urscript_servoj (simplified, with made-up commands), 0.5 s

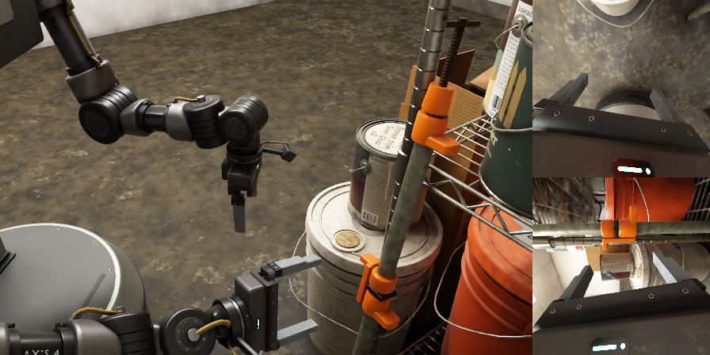R joints 36 26 -75 69 17 6 126, 658 -98 498, 76 63 -16, 4 -28 -96, 106. L joints 16 -4 -12 89 -1 -105 13, 501 165 438, 0 0 -100, 0 -100 0, 110. Torso joints 464. Camera 678 -615 1085, -14 80 -58, 98 17 0
right: servoj([0.6291, 0.4592, -1.3097, 1.2073, 0.3010, 0.1105, 2.2055])
right: rq_move(10)
left: servoj([0.2732, -0.0618, -0.2035, 1.5580, -0.0144, -1.8382, 0.2269])
left: rq_move(0)
set_torso([0.464])

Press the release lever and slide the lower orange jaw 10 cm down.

right: servoj([0.6307, 0.4582, -1.3086, 1.2004, 0.2992, 0.1159, 2.2073])
